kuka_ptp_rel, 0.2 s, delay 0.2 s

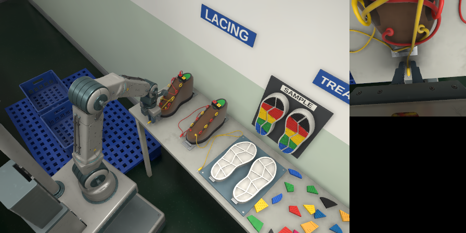R joints 13 11 15 123 -4 46 17, 448 5 13, 0 0 -100, -21 -98 0, 15. Torso joints 357. Camera -97 -545 1034, 49 36 -79, 59 -80 0

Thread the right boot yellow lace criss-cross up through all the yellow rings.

; hold
